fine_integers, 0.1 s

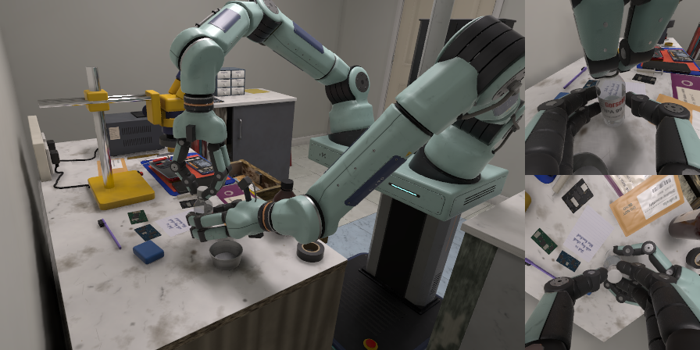R 689 -54 133, 0 0 -100, -66 75 0, 11, tips 0 -18 175, 15 16 178, -15 16 178. L 684 -47 58, 34 -87 -34, -93 -37 0, 36, tips 0 29 176, 15 -29 178, -15 -29 178. Camera 975 577 459, -54 -75 -39, -82 57 5
68946,-5371,13281,10986,-29383,-20,1145,0,-1800,17549,1517,1565,17761,-1517,1626,17755,68401,-4718,5785,17788,-12102,12421,3568,0,2919,17595,1517,-2915,17784,-1517,-2882,17750

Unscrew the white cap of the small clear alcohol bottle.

69012,-5237,13363,16273,-26816,-7,0,0,755,16275,1517,-512,16849,-1517,-525,16788,68368,-4686,5675,17782,-12126,12423,2121,0,201,16585,1517,-639,17000,-1517,-600,16967
